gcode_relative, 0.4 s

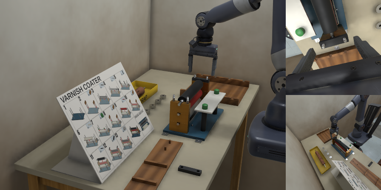R 430 -121 179, 1 0 -100, 100 -2 1, 92. Base. Camera 14 1480 705, 37 -85 -37, -92 -40 2

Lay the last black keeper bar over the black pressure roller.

G91 G1 X-18.1 Y78.7 Z16.4 A0.3 B0.2 C0.0 S91.7
